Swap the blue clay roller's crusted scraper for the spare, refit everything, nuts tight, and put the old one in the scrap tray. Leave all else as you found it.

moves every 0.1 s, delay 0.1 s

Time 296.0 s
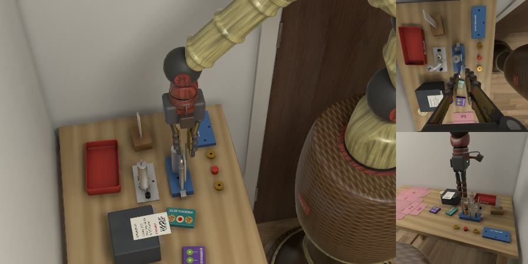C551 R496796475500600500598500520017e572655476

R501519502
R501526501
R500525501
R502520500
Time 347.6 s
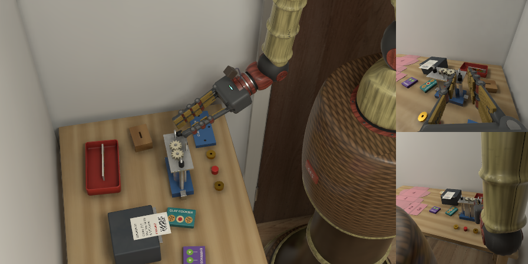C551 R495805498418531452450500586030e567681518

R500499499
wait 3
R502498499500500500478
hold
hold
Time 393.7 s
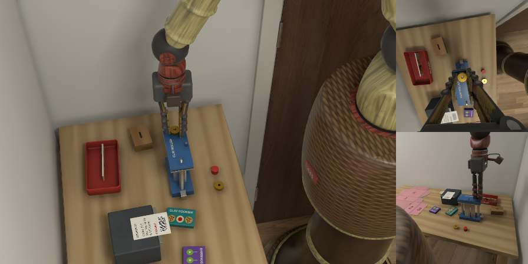C551 R488798493500600500599500487023e543640486

R501498499500562500500
R500498499500563500500
R500498498500563500500
R500498498500562500500
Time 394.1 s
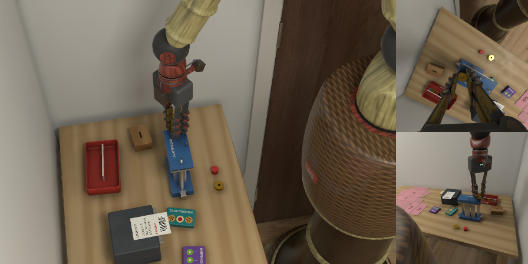C551 R489798493500600500551500414023e543640486

R500498499500562500500
R500498499501562500500
R499498499501562500500
R499498499501562501500
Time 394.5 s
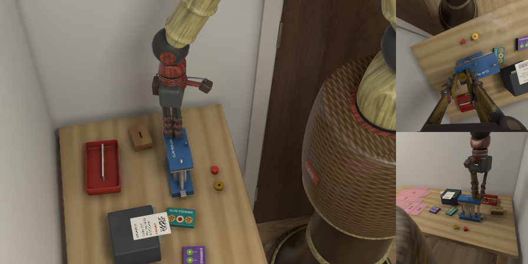C551 R489798492501600500466500406023e543640486

R499498499501563501500
R499498499501563501500
R499498499500562501500
R499498499500562500500
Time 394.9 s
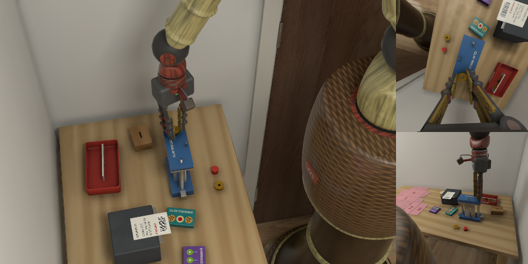C551 R489799492500600500405501469023e543640486

R499498500501562500500
R499498500501562500500
R499498500501562500500
R500498500501563501500
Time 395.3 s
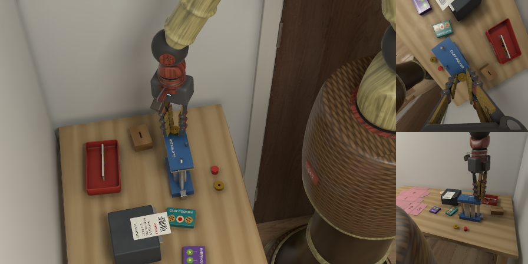C551 R489799492501600500416501554023e543641486

R500498500501563501500
R500498500501558501500
R500498500501537501500
hold
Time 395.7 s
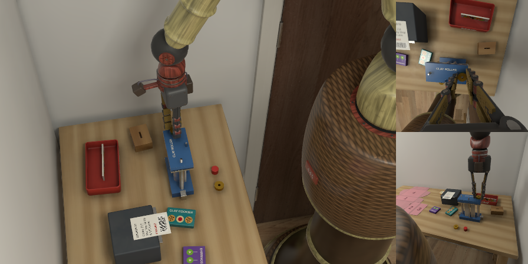C551 R488799492501600500485501599023e543641486

R500498500501503500500
hold
hold
R500498500500499501510
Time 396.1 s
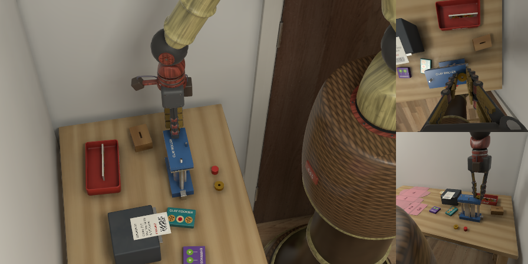C551 R488799492501600500491500600023e543641486

R500498500500494501509
R500498500500474501500
R500498500500452501500
R502499500500440500500
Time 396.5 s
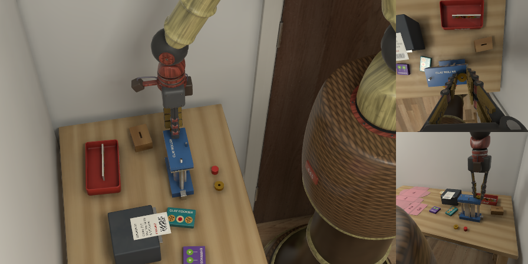C551 R488799492500600500468500595030e543641486

R503499500500437500500
R502498499500437500500
R501498499500438500500
R501498499499438500500
